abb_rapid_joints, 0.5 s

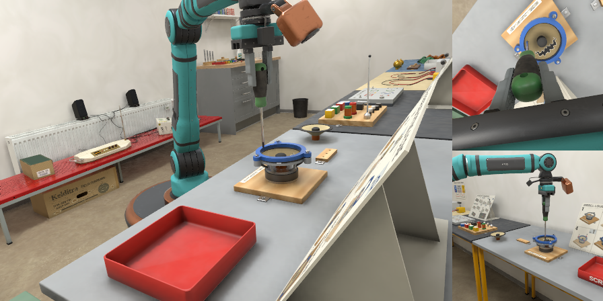R joints 11 12 76 1 92 -4, 764 -138 266, 0 1 -100, 13 99 1, 31. Camera 1368 -647 346, -80 53 -30, 57 82 -8
MoveAbsJ [11.3,11.9,76.4,0.6,91.6,-3.9], vmax, fine, tool0;
g_MoveTo 31.3;

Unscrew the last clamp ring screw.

MoveAbsJ [13.5,13.7,74.1,-0.1,91.8,67.0], vmax, fine, tool0;
g_MoveTo 21.6;
